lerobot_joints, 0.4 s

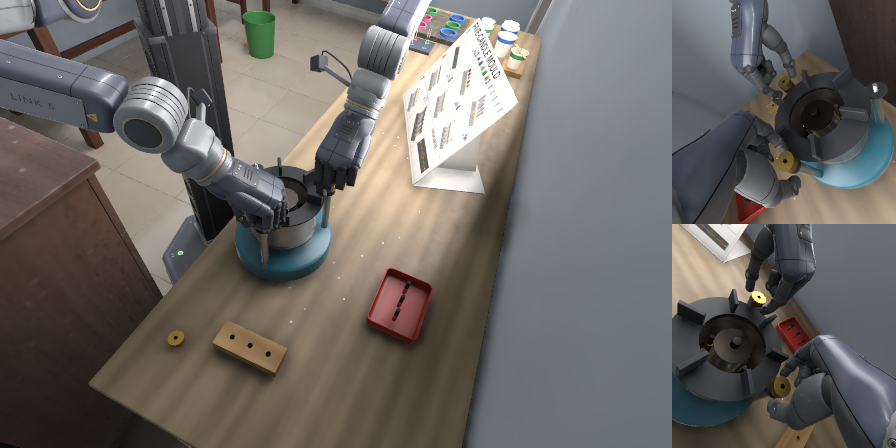R joints 43 97 -103 101 96 -39 -2, 481 -72 169, 0 0 -100, 54 84 0, 19, tips 15 23 125, 15 71 125, 6 43 73, -10 39 64, -22 39 58. L joints 46 99 -104 104 101 -39 -9, 459 79 170, 0 1 -100, -47 88 1, 20, tips 15 -23 124, 15 -71 126, 6 -44 73, -10 -40 66, -22 -39 59. Torso joints 589. Base. Camera 847 -221 649, -48 41 -77, 55 83 10
{"right_j1.pos": 43.2, "right_j2.pos": 97.2, "right_j3.pos": -103.0, "right_j4.pos": 100.6, "right_j5.pos": 96.1, "right_j6.pos": -39.0, "right_j7.pos": -2.4, "right_grip.pos": 20, "right_thumb_x.pos": 15.1, "right_thumb_y.pos": 23.1, "right_thumb_z.pos": 124.5, "right_index_x.pos": 15.2, "right_index_y.pos": 70.8, "right_index_z.pos": 125.1, "right_middle_x.pos": 5.9, "right_middle_y.pos": 43.5, "right_middle_z.pos": 73.3, "right_ring_x.pos": -9.8, "right_ring_y.pos": 39.4, "right_ring_z.pos": 64.1, "right_little_x.pos": -21.6, "right_little_y.pos": 39.0, "right_little_z.pos": 57.5, "left_j1.pos": 45.7, "left_j2.pos": 98.6, "left_j3.pos": -103.6, "left_j4.pos": 103.7, "left_j5.pos": 100.6, "left_j6.pos": -38.5, "left_j7.pos": -8.7, "left_grip.pos": 21, "left_thumb_x.pos": 15.4, "left_thumb_y.pos": -22.7, "left_thumb_z.pos": 124.0, "left_index_x.pos": 15.3, "left_index_y.pos": -71.4, "left_index_z.pos": 125.8, "left_middle_x.pos": 6.2, "left_middle_y.pos": -43.8, "left_middle_z.pos": 73.0, "left_ring_x.pos": -9.7, "left_ring_y.pos": -40.3, "left_ring_z.pos": 65.8, "left_little_x.pos": -21.6, "left_little_y.pos": -39.3, "left_little_z.pos": 59.1, "t1.pos": 589.3, "forward.pos": 0.0, "left.pos": 0.0, "turn_left.pos": 0.0}

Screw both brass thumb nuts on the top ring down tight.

{"right_j1.pos": 40.1, "right_j2.pos": 87.2, "right_j3.pos": -93.5, "right_j4.pos": 86.7, "right_j5.pos": 114.1, "right_j6.pos": -59.3, "right_j7.pos": -48.5, "right_grip.pos": 20, "right_thumb_x.pos": 15.0, "right_thumb_y.pos": 23.7, "right_thumb_z.pos": 124.6, "right_index_x.pos": 15.0, "right_index_y.pos": 70.5, "right_index_z.pos": 125.0, "right_middle_x.pos": 6.5, "right_middle_y.pos": 43.5, "right_middle_z.pos": 74.4, "right_ring_x.pos": -9.8, "right_ring_y.pos": 39.9, "right_ring_z.pos": 66.1, "right_little_x.pos": -20.9, "right_little_y.pos": 39.0, "right_little_z.pos": 59.5, "left_j1.pos": 43.0, "left_j2.pos": 100.1, "left_j3.pos": -104.1, "left_j4.pos": 112.9, "left_j5.pos": 65.6, "left_j6.pos": -45.5, "left_j7.pos": 50.0, "left_grip.pos": 21, "left_thumb_x.pos": 15.5, "left_thumb_y.pos": -23.5, "left_thumb_z.pos": 124.0, "left_index_x.pos": 15.6, "left_index_y.pos": -71.2, "left_index_z.pos": 125.8, "left_middle_x.pos": 6.1, "left_middle_y.pos": -43.9, "left_middle_z.pos": 73.7, "left_ring_x.pos": -9.7, "left_ring_y.pos": -40.2, "left_ring_z.pos": 66.0, "left_little_x.pos": -21.4, "left_little_y.pos": -39.4, "left_little_z.pos": 59.2, "t1.pos": 589.2, "forward.pos": -0.2, "left.pos": 0.0, "turn_left.pos": 0.0}
